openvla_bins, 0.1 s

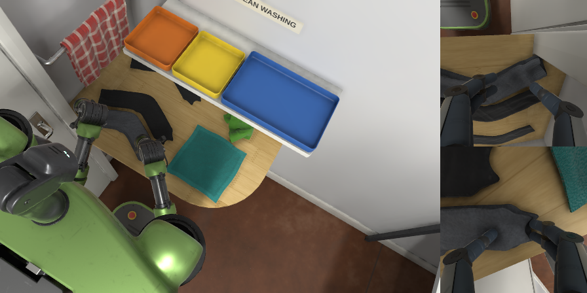R -307 36 1314, -13 32 94, 53 82 -21, 54, tips 0 -36 145, 12 35 146, -12 35 146. L -510 -114 1259, -14 19 97, -77 -64 1, 53, tips 0 36 146, 12 -35 147, -12 -35 147. Base. Camera 1284, 11 -36 -93

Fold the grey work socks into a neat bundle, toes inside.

128 128 128 128 128 128 109 128 128 128 128 128 128 128 128 128 128 128 128 128 128 128 108 128 128 128 128 128 128 128 128 128 128 128 128
